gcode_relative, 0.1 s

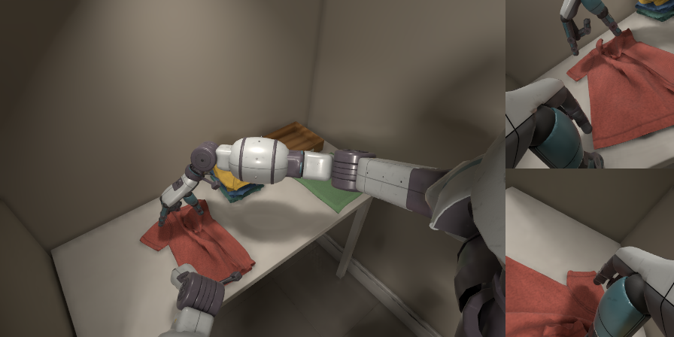R 792 -182 851, 2 4 -100, 54 84 4, 81, tips 21 -11 153, 21 127 154, 9 55 93. L 581 -9 819, 2 1 -100, -97 25 -2, 20, tips 21 -30 154, 23 -86 155, 9 -54 93. Base. Camera 192 223 1701, 43 -60 -68, -82 -57 -2

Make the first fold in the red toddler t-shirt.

T1 G91 G1 X2.8 Y4.7 Z0.4 A-0.2 B-0.2 C-1.7 S67.7
T1 M100 (thumb) 0.1 2.7 0.7
T1 M100 (index) 0.0 -4.2 0.7
T2 G91 G1 X0.0 Y0.0 Z0.0 A0.0 B0.0 C0.0 S20.2
